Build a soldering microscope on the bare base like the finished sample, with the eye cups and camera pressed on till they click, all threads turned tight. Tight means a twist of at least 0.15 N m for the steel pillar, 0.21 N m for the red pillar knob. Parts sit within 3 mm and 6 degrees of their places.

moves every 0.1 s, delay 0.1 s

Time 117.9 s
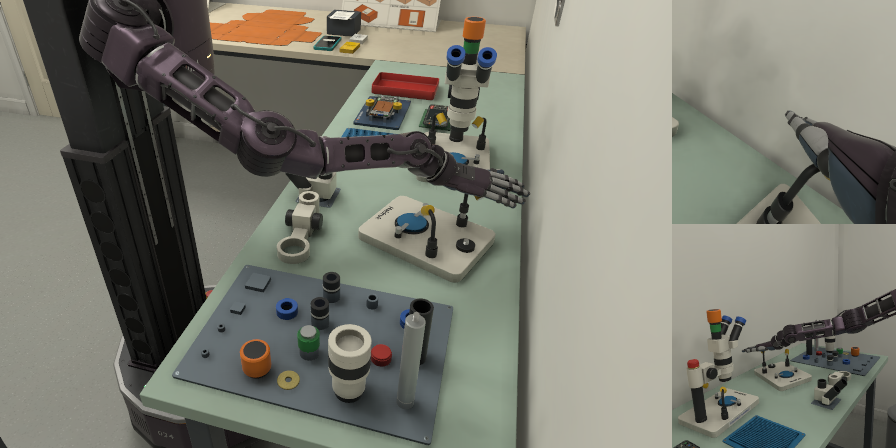C536 R572648468534592520593470479025t547587562i522621581m504629586r486619585l466603572e471603445

R499509503
R499509504
R499508504
hold
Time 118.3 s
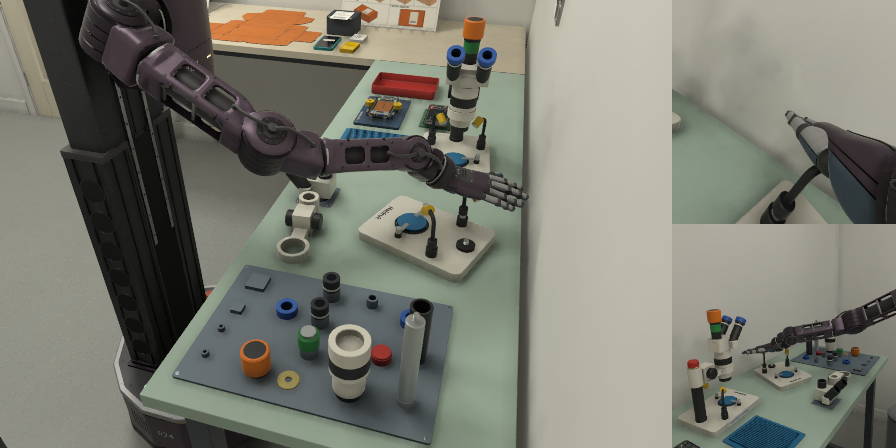C536 R572649468534592519593470479025t547587562i522621581m504629586r486619585l466603572e472604446

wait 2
R499506503
R499508502
R499510502
R499511503
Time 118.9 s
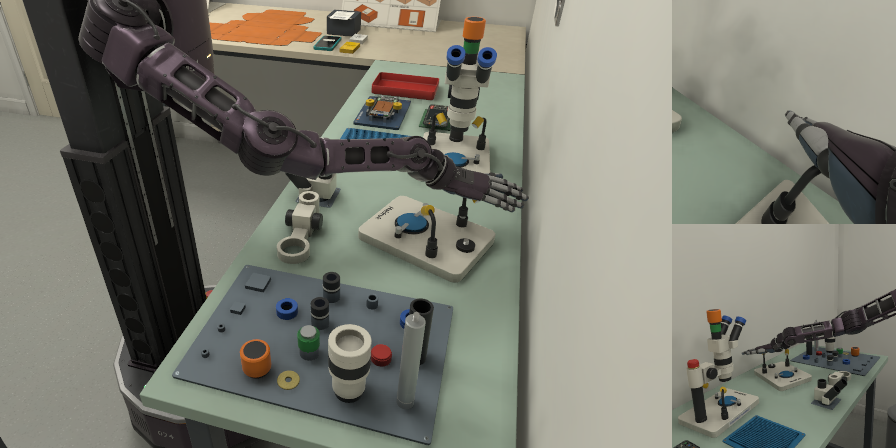C536 R572650468534592519593470479025t547587562i522621581m504629586r486619585l466603572e472604447

R499511503
R498511503
R498513503
R499514503
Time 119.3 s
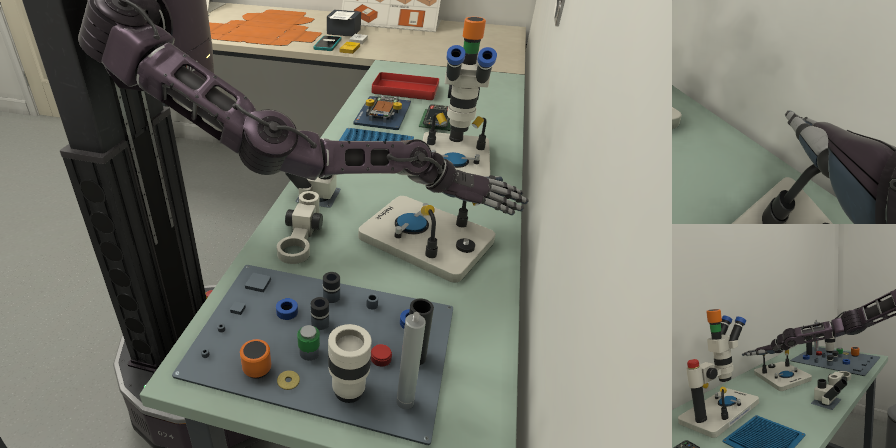C536 R572651468534592519593470479025t547587562i522621581m504629586r486619585l466603572e472604448

R499514503
R498514504
hold
hold
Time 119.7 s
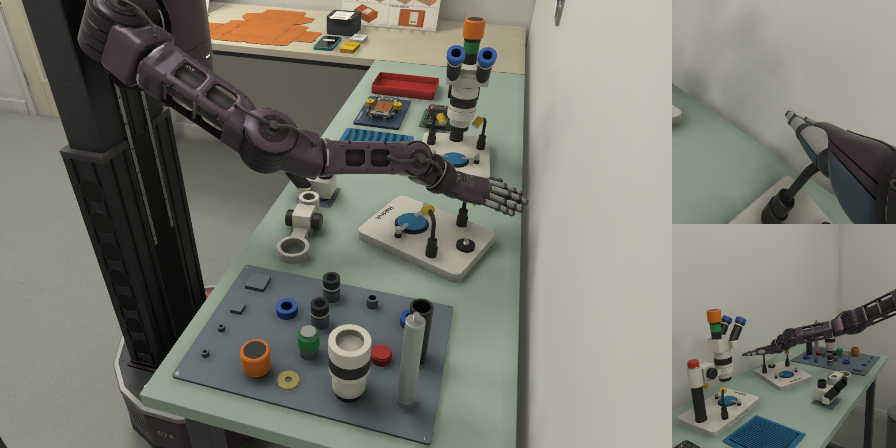C536 R572652467533592519593471480025t547587562i522621581m504629586r486619585l466603572e472604448

R498510504
R498505504
R499497503
R499489503500501499500
